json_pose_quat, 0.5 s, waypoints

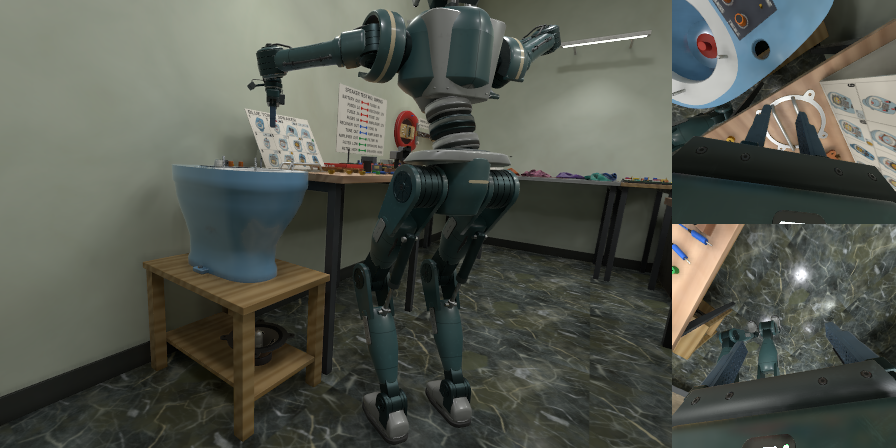R 348 -296 1026, 0 0 -100, 0 -100 0, 110. L 519 432 981, -1 0 -100, 98 -18 -1, 35. Base. Camera -878 643 846, 93 -33 -18, -33 -94 5
{"right": {"position": [0.348, -0.296, 1.026], "rotation": [0.000, 1.000, 0.000, 0.000], "gripper": 0.110}, "left": {"position": [0.519, 0.432, 0.981], "rotation": [0.004, -0.769, -0.639, 0.002], "gripper": 0.035}, "base": [0.000, 0.000, 0.000]}

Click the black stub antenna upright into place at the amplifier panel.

{"right": {"position": [0.348, -0.296, 1.025]}, "left": {"position": [0.539, 0.404, 0.981], "rotation": [0.004, -0.766, -0.643, 0.001]}}
